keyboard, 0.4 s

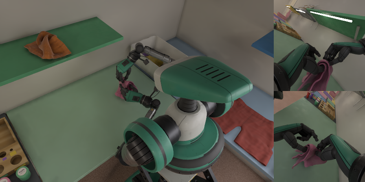R -3 869 911, 1 100 -1, -84 0 -55, 1, tips 16 40 124, 22 57 126, 4 56 126, -13 50 122, -27 52 109. L 3 874 873, -52 8 85, 82 30 48, 23, tips 15 -19 124, 15 -71 125, 6 -44 74, -10 -40 66, -22 -39 59. Base. Camera 1015, 6 72 69, 100 -9 0

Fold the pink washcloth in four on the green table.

R> a1 f15 w1 x1 L> d4 f16 w2 x9 thumb 0 -4 0 index 0 5 0
